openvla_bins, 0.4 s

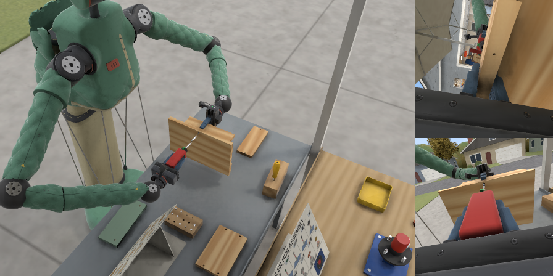R -131 90 1784, 49 -62 62, 87 36 -33, 42. L -22 -43 1921, -49 61 -62, -2 70 71, 18. Base. Camera 1612, 2 -71 -71

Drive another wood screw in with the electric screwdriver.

132 123 133 128 128 128 74 128 128 128 128 128 128 0 128 128 128
